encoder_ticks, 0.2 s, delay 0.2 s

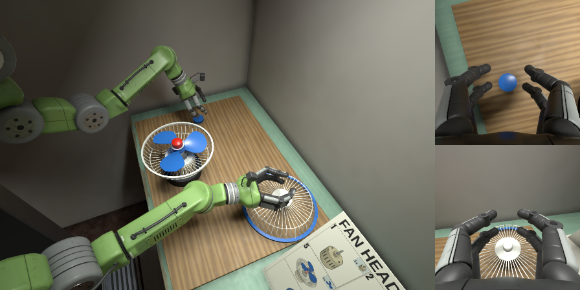R joints -17 -20 52 54 90 30 -13, 675 -130 918, 98 -16 -12, -16 -99 0, 34, tips 18 -25 147, 18 25 147, -18 25 147, -18 -25 146. L joints 25 -10 58 58 50 -105 84, 571 349 865, 42 -12 -90, -28 -96 0, 57, tips 19 37 147, 18 -37 147, -18 -37 147, -18 37 146. Torso joints 702. Base. Camera 375 -378 1505, 22 60 -76, 93 -36 -1
1855,1819,2637,2667,3070,2391,1906,34,18,-25,147,18,25,147,-18,25,147,-18,-25,146,2335,1937,2710,2711,2616,854,2999,57,19,37,147,18,-37,147,-18,-37,147,-18,37,146,702,0,0,2048

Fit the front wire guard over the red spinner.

1856,1886,2520,2668,2970,2387,2019,34,18,-25,147,18,25,146,-18,25,147,-18,-25,146,2335,1937,2710,2711,2616,854,2999,57,19,36,147,18,-36,147,-18,-37,147,-18,37,146,702,0,0,2048
